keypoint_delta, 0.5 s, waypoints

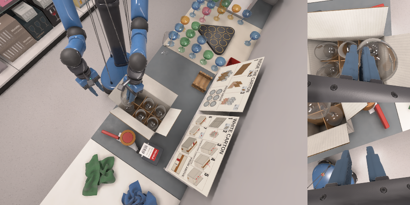R -243 738 307, 26 93 -26, -66 -3 -75, 30. L -69 720 262, -19 90 -39, -68 17 71, 10. Base. Camera 1105, 7 94 32, 100 -7 0

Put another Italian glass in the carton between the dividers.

R500500500 L491623488515505506502509520 B500500500
